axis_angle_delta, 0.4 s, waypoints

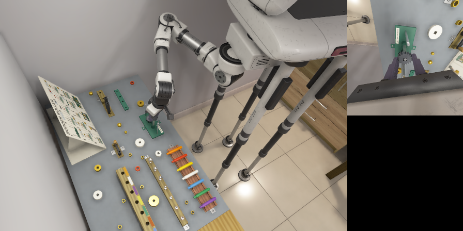R 566 -1 108, 12 -16 -98, 83 56 1, 36. Base. Camera 761 652 1056, -25 -54 -81, -95 29 10

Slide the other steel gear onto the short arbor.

position: 0.0 0.0 -4.5; rotation: 0.08 -0.07 -0.99 0.5; gripper: 0.0
base: 0.0 0.0 0.0
